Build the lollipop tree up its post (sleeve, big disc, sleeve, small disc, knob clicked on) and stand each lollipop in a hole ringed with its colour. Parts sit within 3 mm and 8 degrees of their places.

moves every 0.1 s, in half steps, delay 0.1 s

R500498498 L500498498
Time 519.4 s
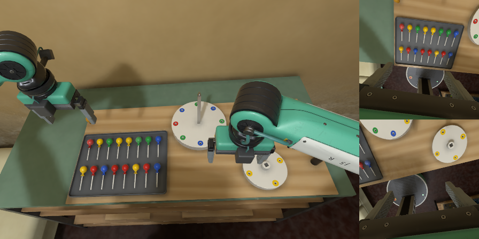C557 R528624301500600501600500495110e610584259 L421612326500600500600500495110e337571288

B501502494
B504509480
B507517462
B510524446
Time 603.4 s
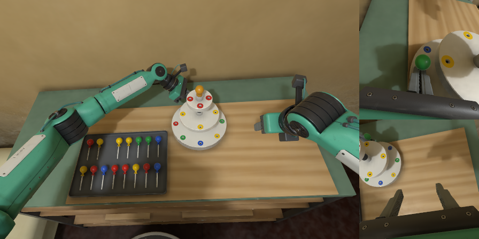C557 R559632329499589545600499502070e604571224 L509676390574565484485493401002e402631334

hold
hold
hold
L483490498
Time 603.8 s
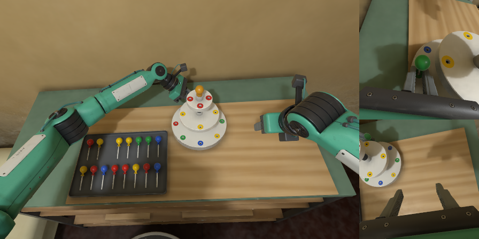C557 R559632329499589545600499502070e604571224 L509676390574565483485493401014e402631334

L458476503
L439470502501494506500
L435476490502482515500
L443486475500474521500e420468508
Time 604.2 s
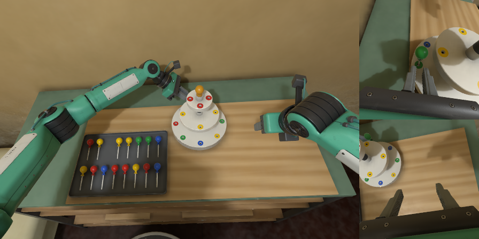C557 R559632330499589545600499503070e604571224 L501672391572568486488493401014e394630335

L453496469499470523500
L459498468498470526500
L463500466497470527500
L462500469496468525500
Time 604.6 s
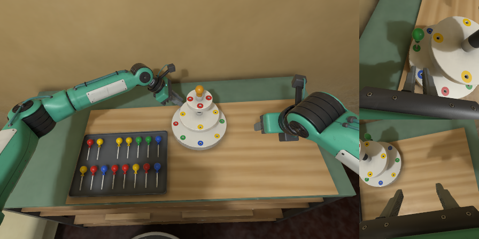C557 R559632329499589545600499502070e604571224 L492671385561579501511493401014e379623336

L461500467494468526500
L460500465493470524500
L460498465491470525500
L460500465490470524500
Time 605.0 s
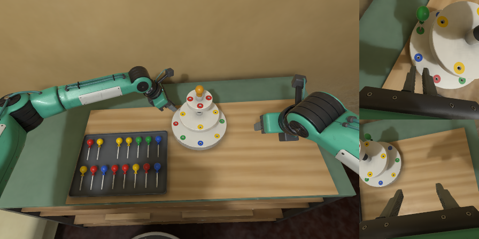C557 R559632329499589545600499503070e604571224 L484672378544589509534493406014e373615337

L462498464489468525500e502472503
L464498463488468523500e507472505
L465498462488470523500
L467500461485470522500
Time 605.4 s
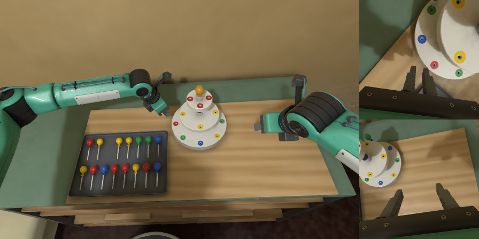C557 R559632329499589545600499502070e604571224 L476672371526596510555493417014e373609338

L472496463482470521500
L477498462482470521500
L480498463482470521500
L483496461481470520507
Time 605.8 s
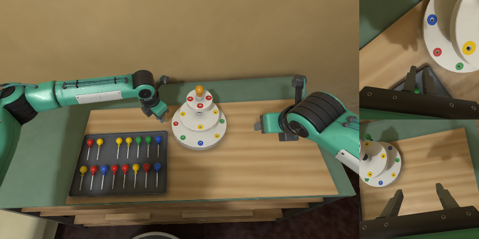C557 R559632329499589545600499502070e604571224 L470672364509600502573495432014e375606338

L486496462480470518500
L491496464479470516500
L493496463478470514500e523498504
L495496462477470513506
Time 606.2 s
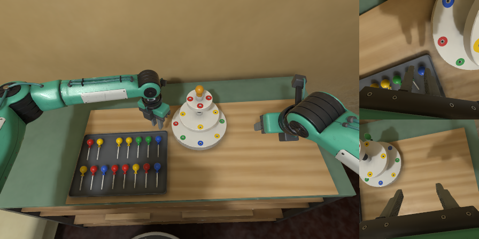C557 R559632329499589545600499502070e604571224 L468672356498599489586496450021e379606339

L496494463477470513500
L497494461476470511500
L497494463475470509500
L497496463474470507511
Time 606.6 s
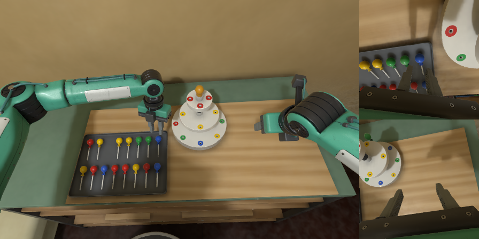C557 R559632329499589545600499502070e604571224 L468671349493596471595498470027e382606339

L497496463474470507500
L497500463473472506500
L498506464475472505500
L500518470479478503500
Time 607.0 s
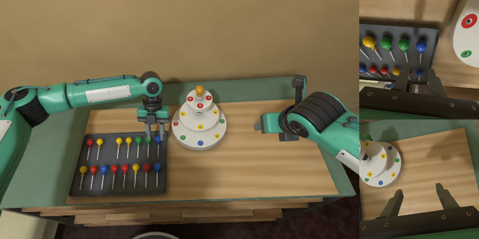C557 R559632329499589545600499502070e604571224 L467671342496589455599499489038e381610339

L500534479485484502500
L498536488491490500500
Le501510497
L498502497
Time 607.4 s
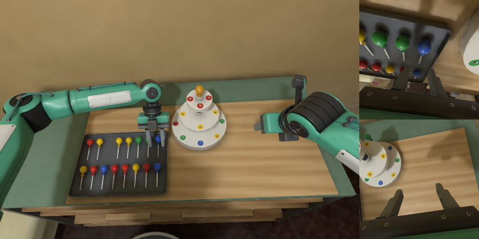C557 R559632330499589545600499502070e604571224 L468677338501583444600500502038e380616338

hold
hold
hold
L498514501499500498486
L499532503501500497476
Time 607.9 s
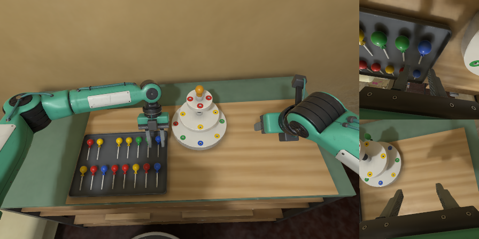C557 R559632329499589545600499502070e604571224 L468677338501583444600500502038e379616338

L501540502
L500534500
L499522498
L497510499
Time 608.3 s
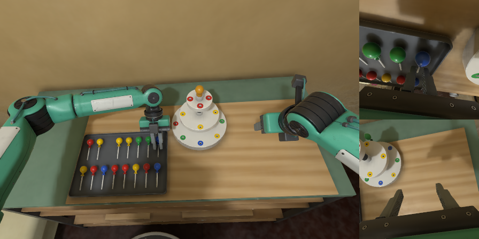C557 R559632330499589545600499502070e604571224 L468684338502583444600499502014e380620337

hold
L497502499500500500494
hold
hold
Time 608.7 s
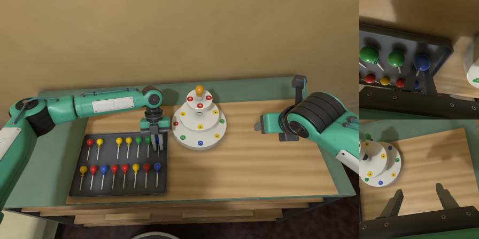C557 R559632329499589545600499502070e604571224 L468685338502583444600499502012e381621337

hold
L499502498500500500493
hold
L499496498
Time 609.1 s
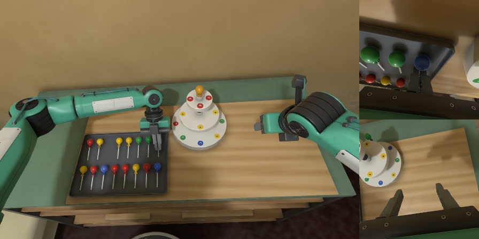C557 R559632329499589545600499502070e604571224 L468685338502583444600499502003e381621337

L500472500502500499500e500482504
L499446503506502499500e497468506
L499446510511506499500e499464507
L500466512513510499500
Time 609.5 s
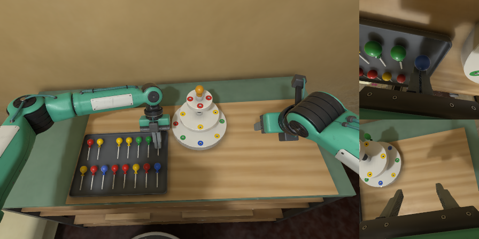C557 R559632330499590545600499502070e604571224 L468680339502584446600499502002e380617338

L500484509
hold
hold
hold
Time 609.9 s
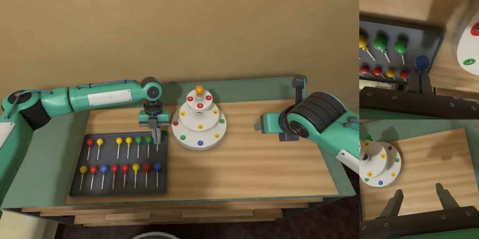C557 R559632329499589545600499502070e604571224 L468676341500587451600499497002e380613338

L498490505508504498500
L502484515515510498500
L505484525523516496500
L506492531529520495500
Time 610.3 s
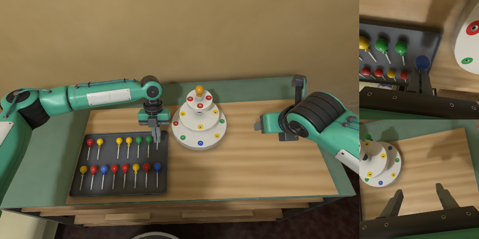C557 R559632329499589545600499502070e604571224 L468674342499589455600498494002e381612339

L506496536535522492500
L506498536535522492500
L507496537534522491500
L509494536533524489500
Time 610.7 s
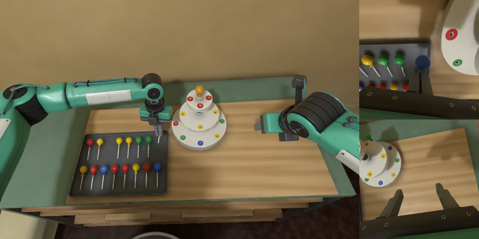C557 R559632329499589545600499502070e604571224 L470674349498597476598497479002e381608339

L509496536532524487500
L510494535531524485500e486488499
L510494535531522485500e483490498
L509492534530522484500e480494497
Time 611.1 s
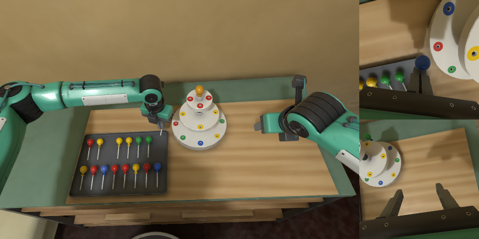C557 R559632329499589545600499502070e604571224 L473673357505600499592495461002e379605339

L511494533527524483500
L512494534526524481500
L511494533528522480500
L513492532527522478500
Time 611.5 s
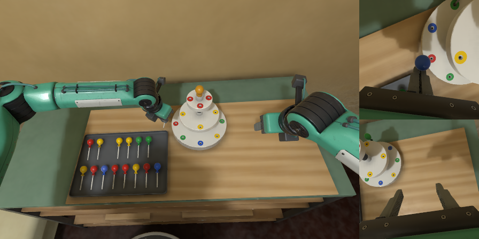C557 R559632329499589545600499502070e604571224 L476672364519597516583493445002e374605338

L513490532527524478500
L513490532524524477500
L514490529523524476500
L516490528523524476500
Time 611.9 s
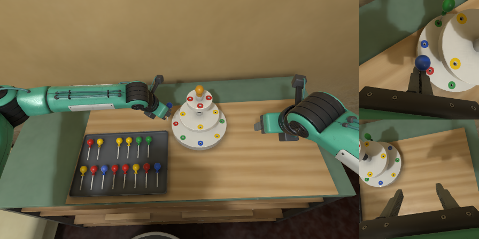C557 R559632329499589545600499502070e604571224 L479670371537588529572493431002e368608337

L515490526520524475500
L517492527519524476500e482518492
L523494529519522476500e493516495
L531498526515518478500
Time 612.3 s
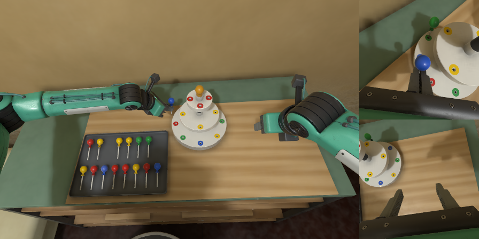C557 R559632329499589545600499502070e604571224 L482669377557575533557492418002e362612335

L539504522511514483500
L545508516508510489500
L530506509
hold
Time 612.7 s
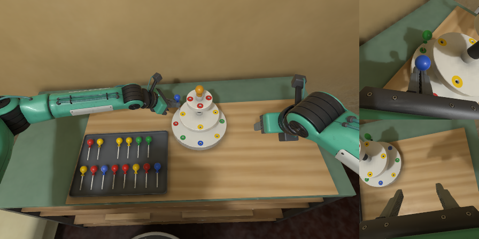C557 R559632330499589545600499502070e604571224 L490670382569565532547493412002e365616335

L497498499
hold
L499500498
L498504497
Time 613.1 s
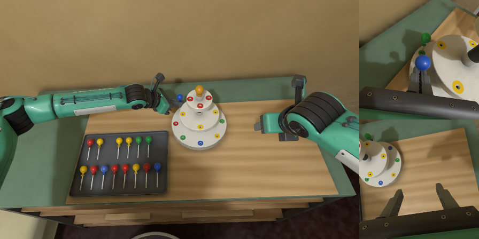C557 R559632329499589545600499502070e604571224 L492670383570564532546493412002e367616335

L498508497499500498500
L498510497
L498510497
L498510497
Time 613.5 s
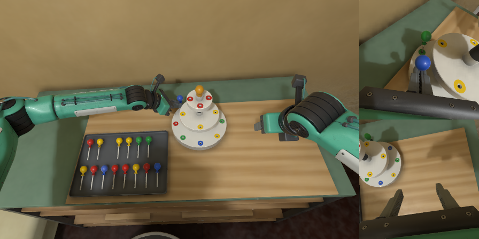C557 R559632329499589545600499502070e604571224 L492672383570564531546492412002e367617335

L499508498
L499510498
L499510498
L498510497
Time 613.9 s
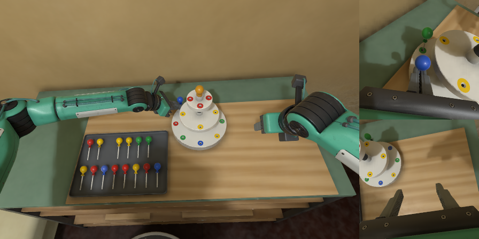C557 R559632329499589545600499502070e604571224 L492674383570564531546492412002e367619335

L498508497
hold
hold
hold
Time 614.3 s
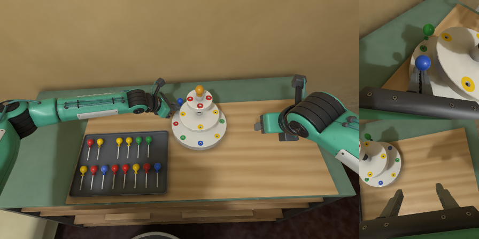C557 R559632329499589545600499502070e604571224 L492676383570564532546492412002e367620335

L499498498500500500512
hold
hold
L498498497
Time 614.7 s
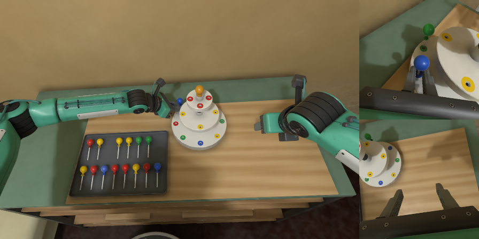C557 R559632329499589545600499502070e604571224 L492676383570564531546492412014e367620335

L494496494
L475484484
L453472473499498503500
L440472458494490510500e451472490
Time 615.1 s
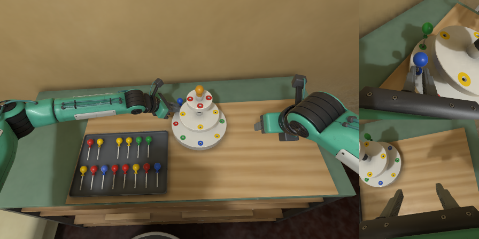C557 R559632330499589545600499502070e604571224 L489674381570564532547492412014e365619334

L440482446486482519500e464474493
L448492444482478526500e483476498
L458500445481476527505e499480503
L461504446479476528500e508478507
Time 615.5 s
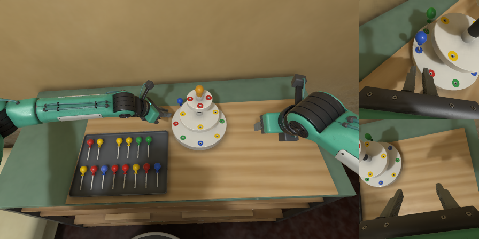C557 R559631329499589545600499502070e604571224 L477671371556576533558492419014e357614332

L461502446478476526500e511478508
L460500444477476524500
L462500443477476524500
L462500443474476523500
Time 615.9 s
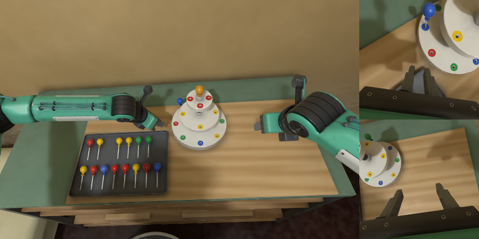C557 R559632329499589545600499502070e604571224 L469672360536589528573492432019e357610333

L462498443473476522506
L462498443473476522500
L463498441472476520500e512490505
L463498441471476518500e506488503
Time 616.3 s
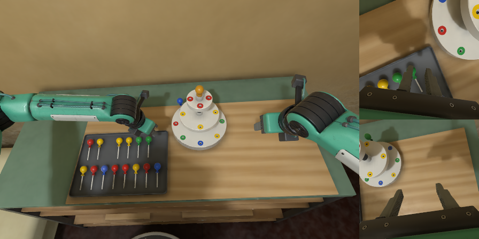C557 R559632329499589545600499502070e604571224 L462672350519597517583493445025e359608334

L463498441471476518500
L462498439470476516500
L463496438469478515506
L464496440468478513500
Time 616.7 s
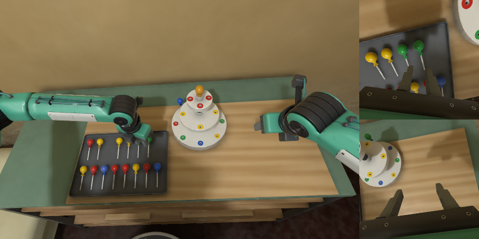C557 R559632329499589545600499502070e604571224 L454672336504600497593495464025e359606334

L467494441468478513510
L466494439467476511500
L466494439466476509500e479506491
L466496439467478507500
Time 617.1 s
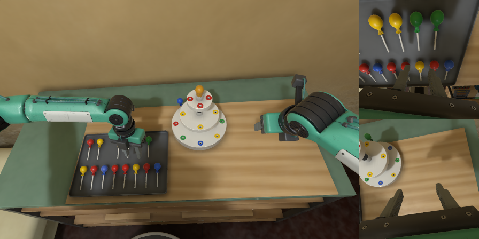C557 R559632329499589545600499502070e604571224 L447671324498597474598497480038e356608333

L469496440467478507500
L470502441469480506500
L473510447470480503500
L478526457476484502500
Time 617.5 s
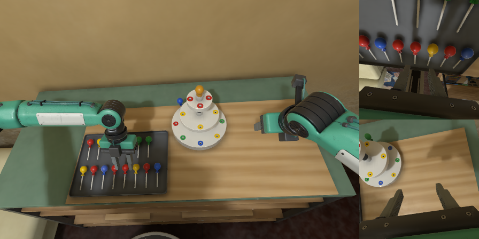C557 R559632329499589545600499502070e604571224 L440671312499588453600499496038e350611330

L484536472485490502500
L492528486493496499500
hold
L499500498500500500500
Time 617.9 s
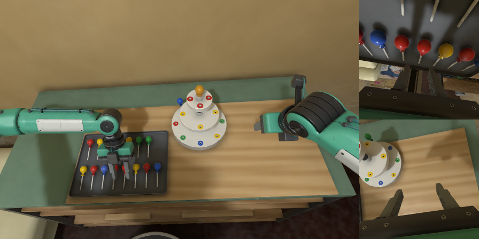C557 R559632330499589545600499502070e604571224 L438677307502583444600500503038e345616327

hold
L499500498500500500486
L498514501
L499530503500498500483
L499538503
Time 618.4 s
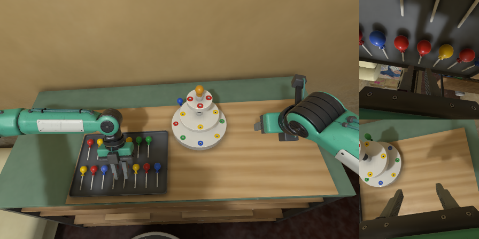C557 R559632329499589545600499502070e604571224 L438678307502583444600500503024e345616327

L499534503
L500522500
L499512498
hold
